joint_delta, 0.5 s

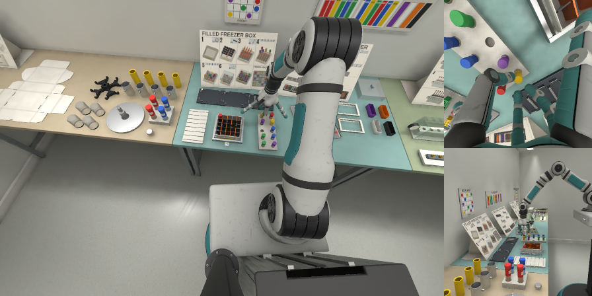R joints 7 44 98 1 38 2, 613 -69 78, 0 1 -100, 99 -17 0, 27, tips 0 -21 147, 113 -37 129, 12 17 147, -13 18 147, -112 -36 130. Torso joints 779. Base. Camera 6 183 855, 45 -2 -89, -5 -100 0

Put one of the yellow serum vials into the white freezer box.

R499504501497495503499t500500500i500500500m500500500r500500500l498499498 B500500500
